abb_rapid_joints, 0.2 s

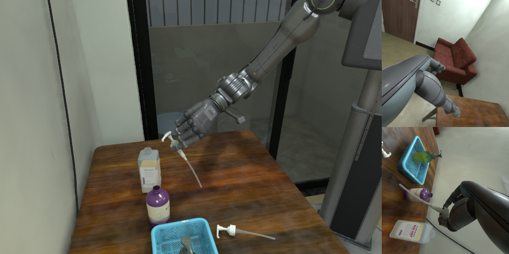R joints -8 36 125 -2 -60 -14, 529 -528 222, 36 -67 -65, 92 38 13, 14, tips 18 34 147, 18 77 148, 8 54 75, -12 51 67, -26 49 60. L joints 10 19 128 2 -77 94, 644 322 328, 71 -47 -52, -51 -85 8, 114, tips 18 13 147, 25 -124 148, 5 -124 149, -15 -125 145, -33 -123 122. Torso joints 820. Camera 1051 -113 647, -72 -50 -48, -56 83 -2
T_ROB_R: MoveAbsJ [-8.0,36.3,125.2,-1.6,-60.2,-13.9], vmax, fine, tool0;
T_ROB_R: g_MoveTo 14.1;
T_ROB_R: Set_thumb [17.9,33.7,147.4];
T_ROB_R: Set_index [17.9,77.1,148.4];
T_ROB_R: Set_middle [7.8,54.0,74.6];
T_ROB_R: Set_ring [-11.8,50.6,67.2];
T_ROB_R: Set_little [-26.1,49.3,60.5];
T_ROB_L: MoveAbsJ [9.9,19.1,128.3,1.6,-76.9,93.8], vmax, fine, tool0;
T_ROB_L: g_MoveTo 114.2;
T_ROB_L: Set_thumb [17.9,12.6,147.0];
T_ROB_L: Set_index [25.1,-124.1,148.4];
T_ROB_L: Set_middle [4.8,-124.5,149.1];
T_ROB_L: Set_ring [-14.9,-125.3,144.6];
T_ROB_L: Set_little [-33.4,-122.9,122.4];
Set_torso [819.9];

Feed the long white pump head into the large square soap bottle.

T_ROB_R: MoveAbsJ [-8.5,38.0,127.9,-11.4,-59.1,-15.3], vmax, fine, tool0;
T_ROB_R: g_MoveTo 0.5;
T_ROB_R: Set_thumb [20.0,56.6,140.4];
T_ROB_R: Set_index [21.4,56.8,142.1];
T_ROB_R: Set_middle [7.8,53.2,75.3];
T_ROB_R: Set_ring [-11.9,50.8,67.2];
T_ROB_R: Set_little [-25.6,49.4,60.4];
